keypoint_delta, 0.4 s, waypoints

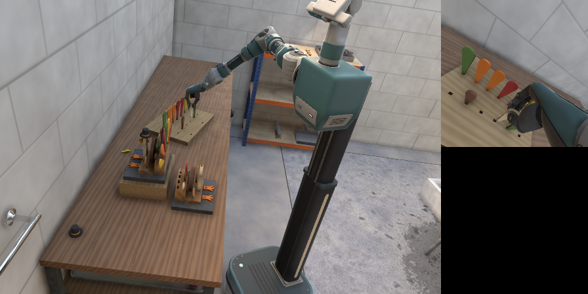R -53 834 1681, -4 100 2, -93 -4 36, 1, tips 15 37 124, 23 53 125, 5 53 125, -10 43 56, -22 42 51. Base. Camera 960, 7 54 84, 99 -13 0

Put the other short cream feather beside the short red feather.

R500358453496500501504500498t502517493i498491496m500492496r500500500l500500500 B500500500
